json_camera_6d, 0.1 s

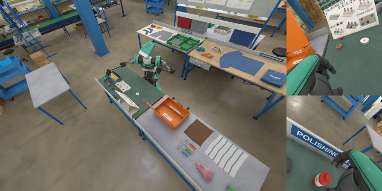R -684 -266 2295, 12 63 77, -83 49 -27, 58, tips 15 10 125, 24 83 126, 6 83 125, -10 40 66, -21 39 59. L 195 -253 2073, -8 63 77, 44 -67 59, 23, tips 15 -21 124, 15 -73 125, 6 -43 74, -10 -40 66, -21 -39 60. Base. Camera 1656, -12 -62 -78
{"right": {"position": [-0.684, -0.266, 2.295], "rotation": [0.546, 0.606, -0.579, -0.829, 0.492, -0.266], "gripper": 0.058, "thumb": [0.015, 0.010, 0.125], "index": [0.024, 0.083, 0.126], "middle": [0.006, 0.083, 0.125], "ring": [-0.010, 0.040, 0.066], "little": [-0.021, 0.039, 0.059]}, "left": {"position": [0.195, -0.253, 2.073], "rotation": [-0.895, -0.388, 0.219, 0.438, -0.674, 0.595], "gripper": 0.023, "thumb": [0.015, -0.021, 0.124], "index": [0.015, -0.073, 0.125], "middle": [0.006, -0.043, 0.074], "ring": [-0.010, -0.040, 0.066], "little": [-0.021, -0.039, 0.060]}, "base": [0.000, 0.000, 0.000]}

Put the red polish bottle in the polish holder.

{"right": {"position": [-0.683, -0.257, 2.306], "rotation": [0.545, 0.606, -0.579, -0.829, 0.492, -0.266], "gripper": 0.054, "thumb": [0.015, 0.009, 0.125], "index": [0.024, 0.083, 0.125], "middle": [0.006, 0.082, 0.125], "ring": [-0.011, 0.040, 0.066], "little": [-0.021, 0.039, 0.060]}, "left": {"position": [0.195, -0.253, 2.073], "rotation": [-0.895, -0.388, 0.219, 0.438, -0.674, 0.595], "gripper": 0.022, "thumb": [0.015, -0.020, 0.124], "index": [0.015, -0.073, 0.125], "middle": [0.006, -0.043, 0.074], "ring": [-0.010, -0.040, 0.065], "little": [-0.021, -0.039, 0.059]}, "base": [0.000, 0.000, 0.000]}
